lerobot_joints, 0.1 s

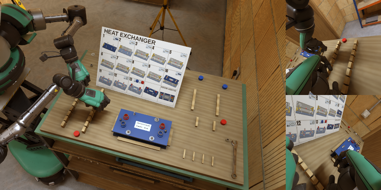R joints 91 39 -74 107 59 -80 52, 543 -58 100, -2 -1 -100, 97 26 -2, 14, tips 17 27 107, 17 68 108, 6 44 74, -10 40 66, -21 39 60. L joints 86 45 -69 126 69 -76 34, 426 22 101, -1 2 -100, -71 71 2, 19, tips 17 -23 107, 17 -71 108, 7 -43 74, -10 -41 66, -21 -39 60. Torso joints 218. Base. Camera 823 -530 907, -10 58 -81, 98 21 4
{"right_j1.pos": 91.0, "right_j2.pos": 39.2, "right_j3.pos": -73.8, "right_j4.pos": 107.4, "right_j5.pos": 59.3, "right_j6.pos": -80.0, "right_j7.pos": 51.6, "right_grip.pos": 15, "right_thumb_x.pos": 17.0, "right_thumb_y.pos": 26.7, "right_thumb_z.pos": 106.8, "right_index_x.pos": 17.3, "right_index_y.pos": 67.7, "right_index_z.pos": 107.9, "right_middle_x.pos": 6.3, "right_middle_y.pos": 43.6, "right_middle_z.pos": 73.9, "right_ring_x.pos": -9.8, "right_ring_y.pos": 40.1, "right_ring_z.pos": 66.1, "right_little_x.pos": -21.5, "right_little_y.pos": 39.1, "right_little_z.pos": 59.7, "left_j1.pos": 86.0, "left_j2.pos": 44.6, "left_j3.pos": -68.8, "left_j4.pos": 126.1, "left_j5.pos": 69.1, "left_j6.pos": -75.8, "left_j7.pos": 34.3, "left_grip.pos": 20, "left_thumb_x.pos": 17.0, "left_thumb_y.pos": -22.8, "left_thumb_z.pos": 106.8, "left_index_x.pos": 16.8, "left_index_y.pos": -70.8, "left_index_z.pos": 108.1, "left_middle_x.pos": 6.5, "left_middle_y.pos": -43.4, "left_middle_z.pos": 74.2, "left_ring_x.pos": -9.6, "left_ring_y.pos": -40.5, "left_ring_z.pos": 65.9, "left_little_x.pos": -21.5, "left_little_y.pos": -39.0, "left_little_z.pos": 59.7, "t1.pos": 218.2, "forward.pos": 0.0, "left.pos": 0.0, "turn_left.pos": 0.0}

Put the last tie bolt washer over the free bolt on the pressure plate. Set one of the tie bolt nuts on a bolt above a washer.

{"right_j1.pos": 90.9, "right_j2.pos": 39.4, "right_j3.pos": -73.8, "right_j4.pos": 107.7, "right_j5.pos": 59.4, "right_j6.pos": -80.0, "right_j7.pos": 51.6, "right_grip.pos": 15, "right_thumb_x.pos": 17.0, "right_thumb_y.pos": 26.6, "right_thumb_z.pos": 106.8, "right_index_x.pos": 17.3, "right_index_y.pos": 67.5, "right_index_z.pos": 108.1, "right_middle_x.pos": 6.3, "right_middle_y.pos": 43.2, "right_middle_z.pos": 73.5, "right_ring_x.pos": -9.8, "right_ring_y.pos": 40.0, "right_ring_z.pos": 66.2, "right_little_x.pos": -20.7, "right_little_y.pos": 39.5, "right_little_z.pos": 59.3, "left_j1.pos": 86.1, "left_j2.pos": 44.4, "left_j3.pos": -68.9, "left_j4.pos": 126.2, "left_j5.pos": 69.0, "left_j6.pos": -76.0, "left_j7.pos": 34.5, "left_grip.pos": 20, "left_thumb_x.pos": 16.9, "left_thumb_y.pos": -22.9, "left_thumb_z.pos": 106.8, "left_index_x.pos": 16.8, "left_index_y.pos": -70.9, "left_index_z.pos": 108.1, "left_middle_x.pos": 6.5, "left_middle_y.pos": -43.4, "left_middle_z.pos": 74.3, "left_ring_x.pos": -9.6, "left_ring_y.pos": -40.6, "left_ring_z.pos": 65.2, "left_little_x.pos": -20.9, "left_little_y.pos": -38.6, "left_little_z.pos": 59.0, "t1.pos": 218.2, "forward.pos": 7.0, "left.pos": 18.9, "turn_left.pos": -2.1}
